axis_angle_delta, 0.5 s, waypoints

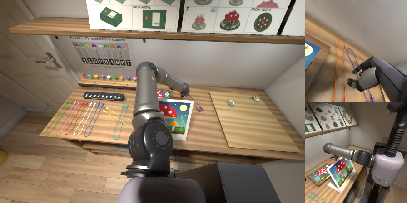R -139 -630 59, 0 0 -100, -58 -82 0, 9, tips 13 24 104, 12 55 106, 5 36 62, -8 34 55. Base. Head -85 52. Camera 58 -78 682, 5 -61 -79, -100 -9 0

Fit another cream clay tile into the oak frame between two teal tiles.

position: -0.1 0.0 0.0; rotation: 0.03 -1.00 0.02 0.1; thumb: 0.0 0.0 0.0; index: 0.0 -0.1 0.0; middle: 0.0 0.0 0.0; ring: 0.0 0.0 -0.1
base: -14.8 0.1 -0.1
